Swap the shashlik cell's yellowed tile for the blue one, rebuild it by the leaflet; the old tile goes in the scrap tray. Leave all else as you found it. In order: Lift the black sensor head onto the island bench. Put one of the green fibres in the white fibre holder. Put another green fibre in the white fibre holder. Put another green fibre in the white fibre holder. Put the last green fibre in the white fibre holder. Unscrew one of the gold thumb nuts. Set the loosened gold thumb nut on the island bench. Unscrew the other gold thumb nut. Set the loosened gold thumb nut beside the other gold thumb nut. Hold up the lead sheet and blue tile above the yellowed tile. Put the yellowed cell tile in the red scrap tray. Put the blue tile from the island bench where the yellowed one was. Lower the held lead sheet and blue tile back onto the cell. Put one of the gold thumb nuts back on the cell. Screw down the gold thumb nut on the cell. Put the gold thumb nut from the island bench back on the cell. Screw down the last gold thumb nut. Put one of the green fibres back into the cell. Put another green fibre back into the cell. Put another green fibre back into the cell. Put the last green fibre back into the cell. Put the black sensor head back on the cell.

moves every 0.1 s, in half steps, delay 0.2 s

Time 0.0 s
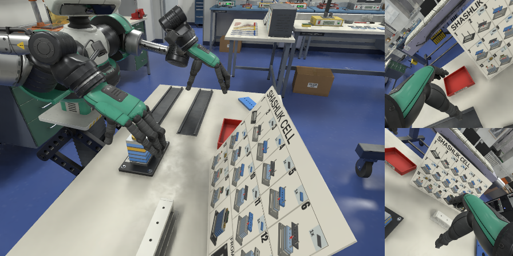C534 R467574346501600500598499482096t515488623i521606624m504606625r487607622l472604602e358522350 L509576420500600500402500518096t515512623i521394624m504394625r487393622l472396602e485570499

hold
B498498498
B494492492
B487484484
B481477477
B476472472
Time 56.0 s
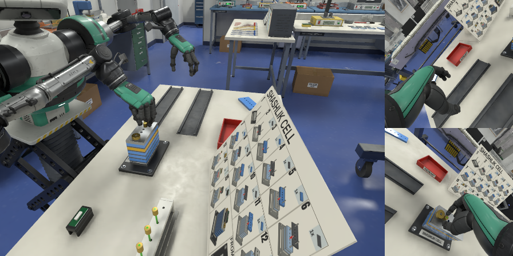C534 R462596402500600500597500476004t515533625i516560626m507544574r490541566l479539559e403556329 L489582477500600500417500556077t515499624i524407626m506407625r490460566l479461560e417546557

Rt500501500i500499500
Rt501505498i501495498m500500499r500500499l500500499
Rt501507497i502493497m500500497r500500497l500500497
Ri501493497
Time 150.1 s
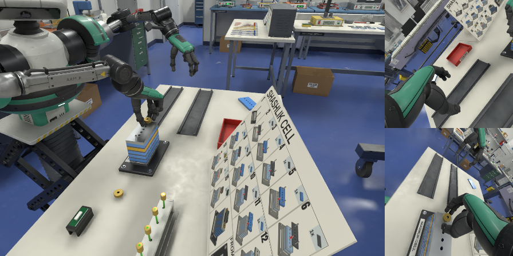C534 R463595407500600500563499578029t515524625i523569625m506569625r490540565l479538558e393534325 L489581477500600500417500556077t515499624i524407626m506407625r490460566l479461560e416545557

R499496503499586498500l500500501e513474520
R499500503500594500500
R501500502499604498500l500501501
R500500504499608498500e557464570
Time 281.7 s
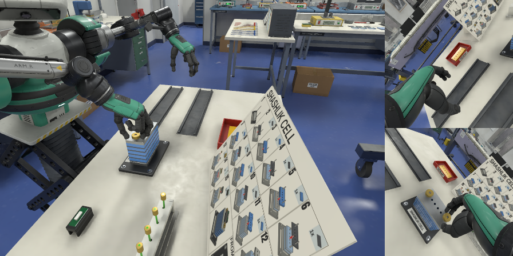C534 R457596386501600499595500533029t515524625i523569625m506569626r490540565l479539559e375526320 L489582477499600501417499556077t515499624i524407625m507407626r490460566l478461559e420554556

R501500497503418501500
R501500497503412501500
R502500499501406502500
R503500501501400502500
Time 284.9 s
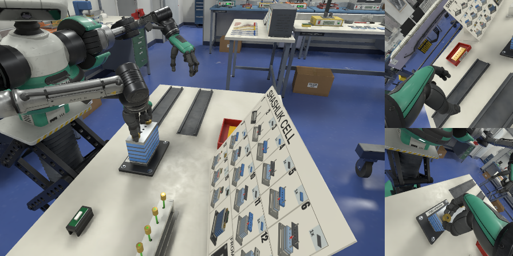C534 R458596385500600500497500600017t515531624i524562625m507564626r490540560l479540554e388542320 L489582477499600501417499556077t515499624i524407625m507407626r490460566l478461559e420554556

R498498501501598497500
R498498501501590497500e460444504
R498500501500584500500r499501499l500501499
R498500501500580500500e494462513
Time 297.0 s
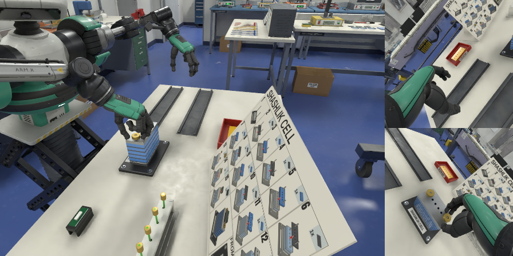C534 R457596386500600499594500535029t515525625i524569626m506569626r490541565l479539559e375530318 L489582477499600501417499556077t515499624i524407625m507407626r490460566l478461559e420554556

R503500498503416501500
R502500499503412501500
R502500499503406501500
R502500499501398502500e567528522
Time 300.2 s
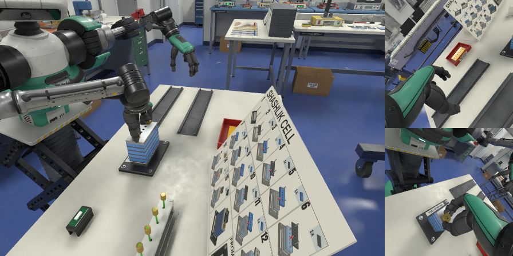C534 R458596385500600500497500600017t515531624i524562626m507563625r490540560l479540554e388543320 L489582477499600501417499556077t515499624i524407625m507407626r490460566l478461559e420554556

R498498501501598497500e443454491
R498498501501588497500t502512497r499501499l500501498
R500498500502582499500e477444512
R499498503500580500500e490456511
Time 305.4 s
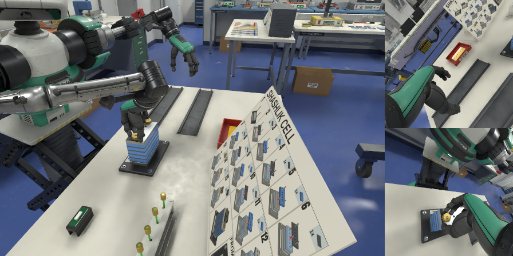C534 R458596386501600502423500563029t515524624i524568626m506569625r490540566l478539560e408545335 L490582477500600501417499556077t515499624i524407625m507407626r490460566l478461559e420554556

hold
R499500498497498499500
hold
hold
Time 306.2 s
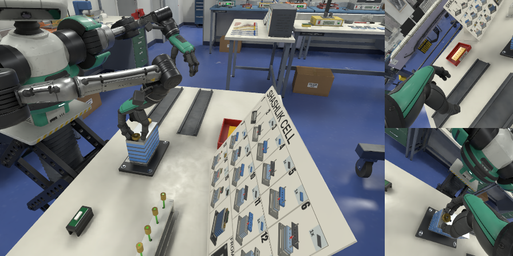C534 R458597386501600501407500538024t515527624i524566626m506566625r490540566l478539560e411545338 L490582477499600501417499556077t515499624i524407625m507407626r490460566l478461559e420554556

R500498500500506500500t500499500i499498499m500497500
R500500500500508500500t500506498i499495498m500497498r500500499l501500499
R502500499500518500500t501514496i498492497m500494497r500500497l501500497
R502500499500532500500t502519494i498490497m500492496
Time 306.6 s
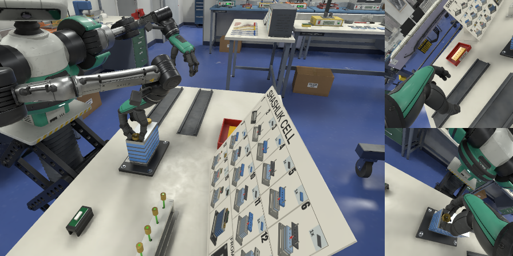C534 R458597386500600501409500542019t515528625i524562626m506563626r490540566l478539560e411545338 L489582477499600501417499556077t515499624i524407625m507407626r490460566l478461559e420554556

R500498500500562500500r500500497l501500497e466498464
R500498500500588500500r500500497l501500497
R500498500500602500500e430494440
R499498498502604499500t502516495m499491496r500500497l500500498
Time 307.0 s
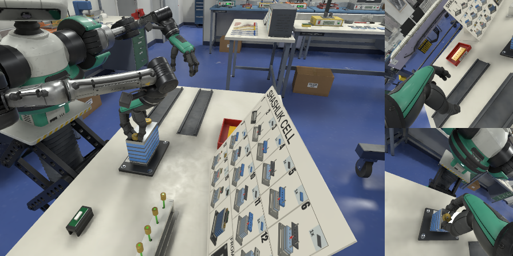C534 R458597386500600500428500569016t515531624i524562626m506563625r490540562l479539556e405545331 L490582477499600501417499556077t515499624i524407625m507407626r490460566l478461559e420554556

R500498500502604499500r500500497l500500498e417490445
R500498500499604498500
R500498500499604498500r500501498l500501498e419474463
R500498500501604497500
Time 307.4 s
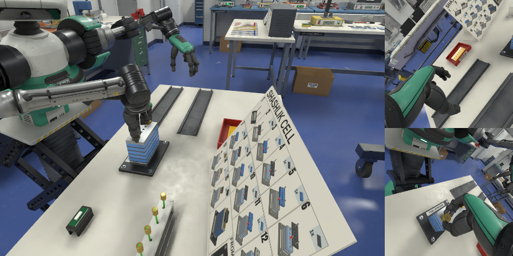C534 R458597385500600500503500600016t515531624i524561626m506563625r491540559l479539553e389543320 L489582477499600501417499556077t515499624i524407625m507407626r490460566l478461559e420554556

R500498500502598499500
R500498500502590499500r499501499l500501499e456456497
R500498500500586500500
R498498501500582500500e486462508
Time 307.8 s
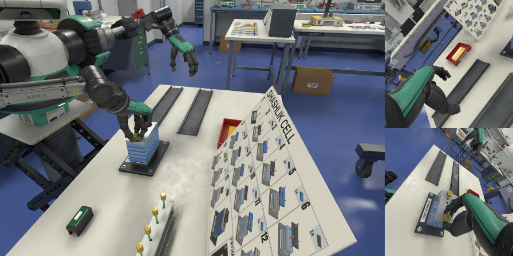C534 R458596386500600500560500580016t514531624i524561626m506563625r491541557l479540552e376536317 L489582477499600501417499556077t515499624i524407625m507407626r490460566l478461559e420554556

R499500503500582500500t504516495r500501499l500501499e504496502
R499500503500588500500e524518501
R499500503500596500500
R501500502500602500500
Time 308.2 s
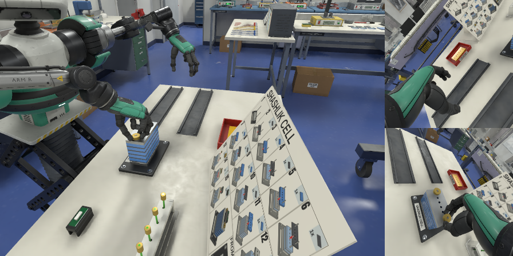C534 R458597386500600501594499533015t512531624i524560625m506563625r490542556l478542551e377533318 L489582477499600501417499556077t515499624i524407625m507407626r490460566l478461559e420554556

R499500503498604501500t507516495r500501500
R499500503498606501500
R499500503498602501500e587472569
R498498501498568501500
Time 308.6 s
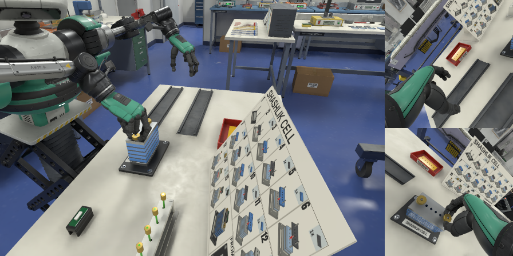C534 R458597387501600502593500463015t512532624i524560625m505564625r490543556l478542551e391529326 L489582477500600501417499556077t515499624i524407625m507407626r490460566l478461559e420554556

R498498501497530502500t509516495
hold
hold
R496500498501536502500
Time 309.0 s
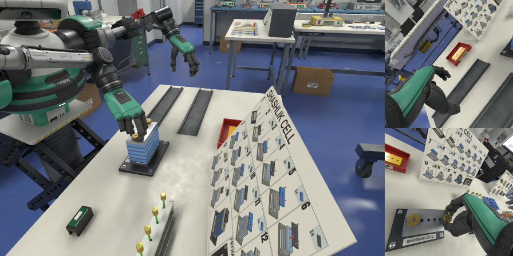C534 R458597387501600501571500430015t512532623i524560625m506564625r490543556l478542551e398526332 L490582477499600501417499556077t515499624i524407625m507407626r490460566l478461559e420554556

R498498497501564502500
R499498498498552501500
hold
R496498498
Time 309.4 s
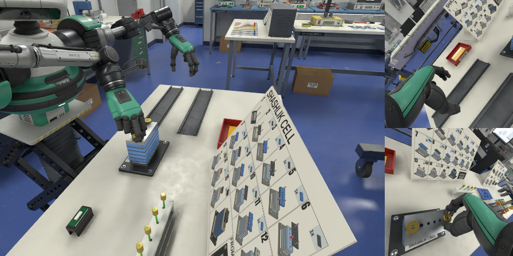C534 R458597387500600501550501413015t514532624i524560625m506564625r490543556l478542551e404527337 L490582477499600501417499556077t515499624i524407625m507407626r490460566l478461559e420554556

R496498498500502500500
hold
hold
R496498498500536500500e518498522
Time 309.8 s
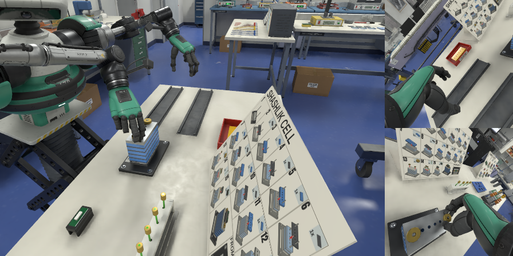C534 R458597387501600501546500411015t514532624i524560625m506563625r490543556l478542551e404527338 L490582477499600501417499556077t515499624i524407625m507407626r490460566l478461559e420554556

R496500498500564500500e528480546
R497500499499552503500
R497498499e507486519
R496498498500506500500t509516495i498491497m500490496
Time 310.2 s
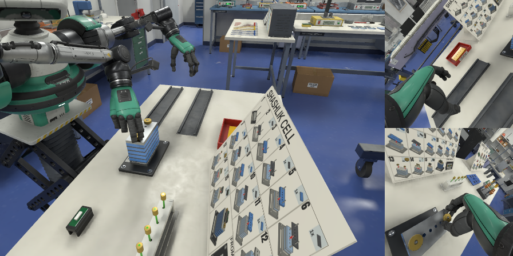C534 R458597387501600501518501402015t514532624i524560625m506563625r490543556l478542551e408525344 L490582477499600501417499556077t515499624i524407625m507407626r490460566l478461559e420554556

hold
hold
R497500499501536502500e505472532
R496500498501564502500e514464553
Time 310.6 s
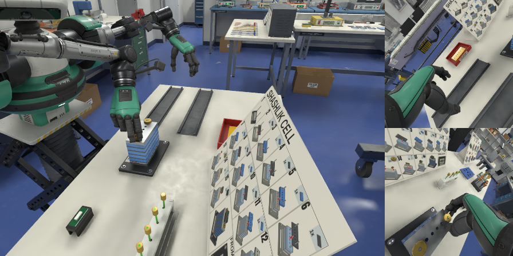C534 R458597387501600501516501401015t514531624i525560625m506563625r490543556l478542551e408524344 L490582477499600501417499556077t515499624i524407625m507407626r490460566l478461559e420554556

R497498499500552500500
R497498499500522500500
hold
hold
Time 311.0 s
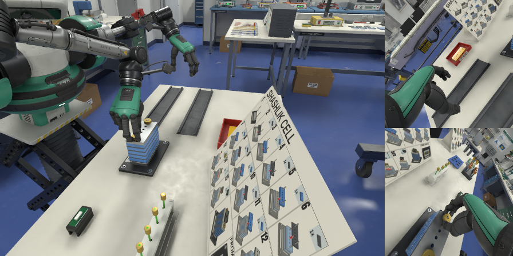C534 R458597387501600501486501401015t514531624i525560625m506563625r490543556l478542551e410519351 L490582477499600501417499556077t515499624i524407625m507407626r490460566l478461559e420554556

R497498499500536500500
R497498499500566500500e517510520
R498498501499552503500
R497498502501522502500
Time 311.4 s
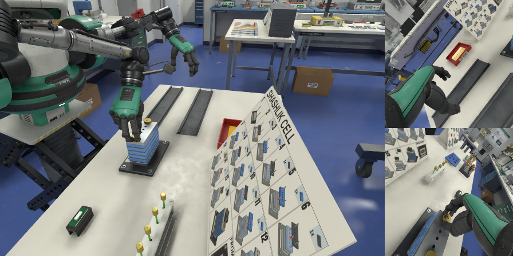C534 R458597386501600501470501405015t514531624i525560625m506563625r490543556l478542551e412521353 L490582477499600501417499556077t515499624i524407625m507407626r490460566l478461559e420554556

Rt501515495i497492497m500488495
hold
Rt500511497i498494498m500491497
R493498504500496500500t500504499i500498499m500497499
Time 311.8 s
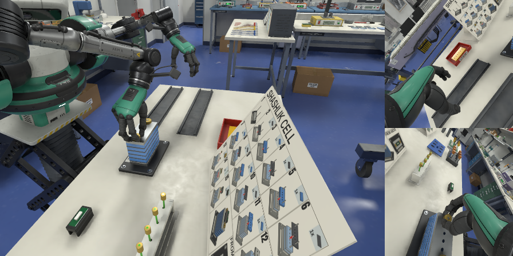C534 R459597386501600501455501411012t520534623i524558625m506563625r490543556l478542551e413521354 L490582476499600501417499556077t515499624i524407625m507407626r490460566l478461559e420554556

R493498504500492500500t501500500i500501500m500501500
R493498504500482500500t500499500
R495498503501470502500t500498500i500502500m500502500
R494500501501438502500t500497500i500502500m500502500
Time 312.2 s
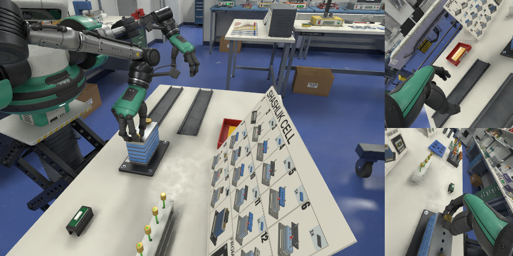C534 R459597386501600501458501409014t521533624i525559625m506565625r490543556l478542551e412521354 L490582477499600501417499556077t515499624i524407625m507407626r490460566l478461559e420554556

R496500500500406500500t499494500i499506500m500505500r500499501l500499501
R496498500500390500500t496493500i499509500m500504500r500500503e454476456
R497498499500386500500t495494501i499508500m500501500r500499504l501498505
R497498499500386500500t496498501i499504500r500497504l500499504
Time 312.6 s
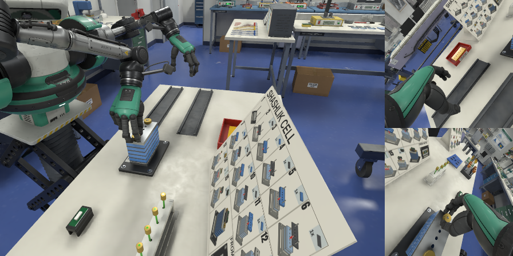C534 R458597387500600501507501400023t521528624i525564625m506569625r490542557l478541551e406518348 L490582477499600501417499556077t515499624i524407625m507407626r490460566l478461559e420554556

R498500501502386499500i499500500m500499500r500498506l501499506e427506423
R500500500502386499500t499501500
R499498498501386497500i500499500l501499503e411528421
R497498499501388497500r500500502
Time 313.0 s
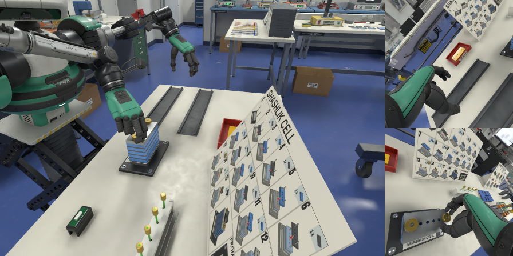C534 R458597386500600501577501436030t516524625i524570625m506569625r490540563l479540557e392518333 L490582477499600501417499556077t515499624i524407625m507407626r490460566l478461559e420554556

R497498499502390499500t499500500l500500501
R499500498502400499500e442542458
R503500498502412499500
R503498501502418499500
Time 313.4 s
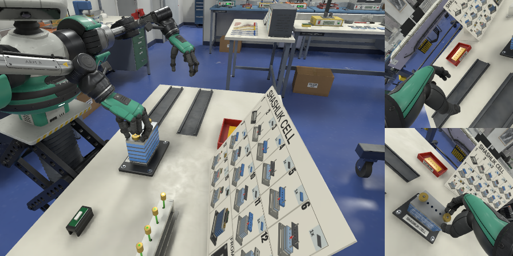C534 R457597386500600500598500517029t515525625i524569625m506569625r490540566l479539559e377526320 L489582477499600501417499556077t515499624i524407625m507407626r490460566l478461559e420554556

R503498501502418499500e496558479
R502498499502418499500e507578477
R501500497502414499500e521590485
R501500497502404499500
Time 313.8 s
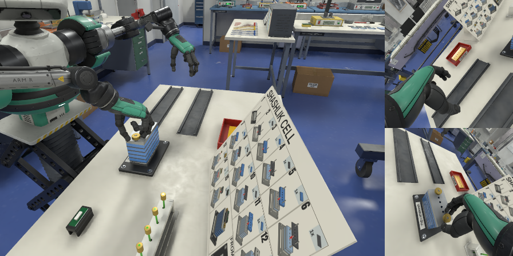C534 R458596386500600499577500563029t515525625i524569625m506569625r490540566l479539559e376537316 L489582477499600501417499556077t515499624i524407625m507407626r490460566l478461559e420554556

R502502499503408501500
R501498502503444501500
hold
R498498501
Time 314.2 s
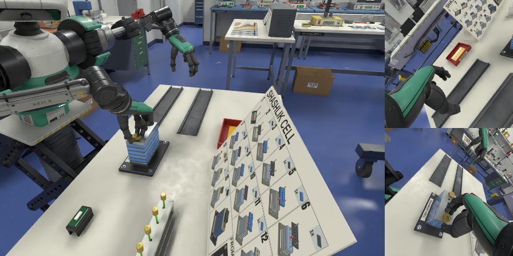C534 R458596385501600501526499597029t515525625i524569625m506569625r490540566l479539559e384547317 L490582477499600501417499556077t515499624i524407625m507407626r490460566l478461559e420554556

hold
hold
R502500499500502500500t500503500i500498500m500498500
R500500500500504500500t500506500i500495500m500495500
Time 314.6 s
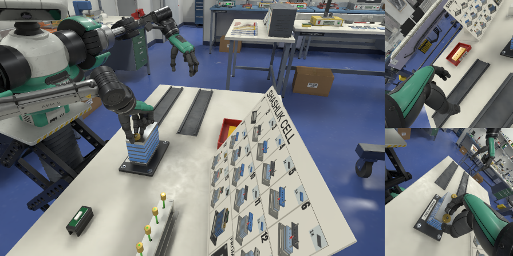C534 R458596385501600501523499597029t515525625i524569625m506569625r490540566l479539559e384547317 L489582477500600501417499556077t515499624i524407625m507407626r490460566l478461559e420554556

R499500498500506500500t500506500m500495500
R499498498500506500500t500506500i500495500m500495500
R500498500500506500500t500500499i500495500m500495500
R500500500500510500500t500502499i500499499m500499499
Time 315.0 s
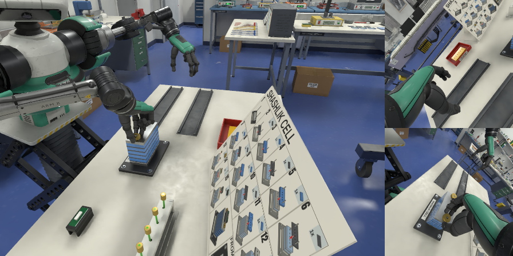C534 R458597385501600501526499597020t515529625i524565625m506564625r490540566l479539559e383547317 L489582477499600501417499556077t515499624i524407625m507407626r490460566l478461559e420554556

R500500500500518500500t501510497i499497498m500497498r500500499l500500499
R499500498500530500500t502518495i499494498m500494497r500500497l500500497
R498498501500546500500t502520494i499492498m500492497l501500497
R498498501500552500500t503519494i499492498r500500497
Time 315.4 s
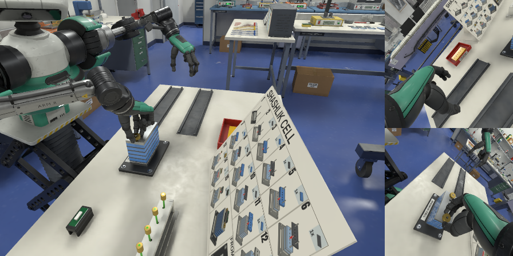C534 R458597385501600501536499593018t514530624i524563625m506563625r490540565l479539559e381547316 L490582477499600501417499556077t515499624i524407625m507407626r490460566l478461559e420554556

R499498503500536500500t505518494m499491496r500500497l501501498
Rt508518494l500500498
Rr500500497l500500498
Rt509519494r500500497l500500498
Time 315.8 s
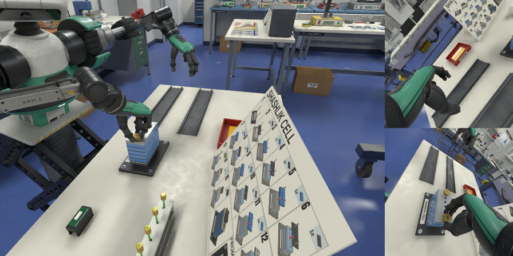C534 R458596385500600501560499580016t510531624i524562625m506563625r490540561l479540555e377545315 L489582477500600501417499556077t515499624i524407625m507407626r490460566l478461559e420554556

R500498500499506498500
R500498500499536498500t509519494r500501498l500501498
R500498500500562500500e483472499
R499498503500550500500
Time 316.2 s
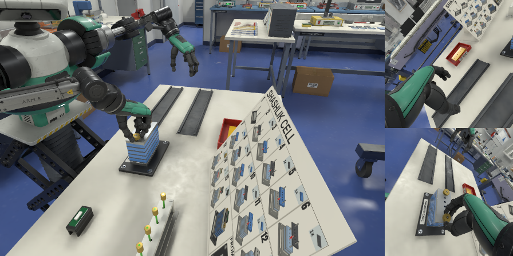C534 R458597385501600501563499577016t511531624i524562625m506563625r491540558l479540553e376544315 L489582477499600501417499556077t515499624i524407625m507407626r490460566l478461559e420554556

R501498502500522500500t508515495i498494498m500493497r499501499l500501499
Rt508517495i498494498m500492497
Rt508518494i498494498m500491497r499501499l500501499
Rm500495498r500501499
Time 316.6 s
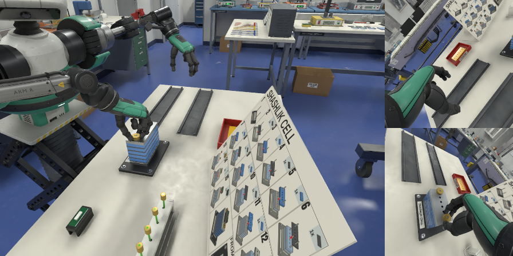C534 R458596386501600501582499557015t513532624i524561625m506563625r490541557l478541552e375541315 L489582477500600501417499556077t515499624i524407625m507407626r490460566l478461559e420554556

Rt507512497i498500501m500493496
Rt505495502i498515503m499482483r500500501
Rt501472502i496531502m499477465r500499504l501499502
Rt499463500i494536499m501484458r500499507l501499503
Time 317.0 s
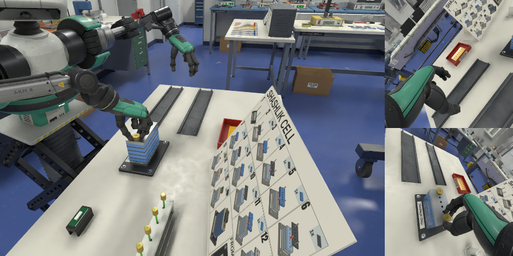C534 R458596385501600501582499557017t515530625i523566626m505560622r490542556l478542551e375541315 L489582477500600501417499556077t515499624i524407625m507407626r490460566l478461559e420554556

Rt499467498i494528496m503488461r500499505l501497506
Rt500481497i495515496m501501483l500498506
Rt500490498m500500493r500500502
Ri499505498m500500497r500500502l500500503
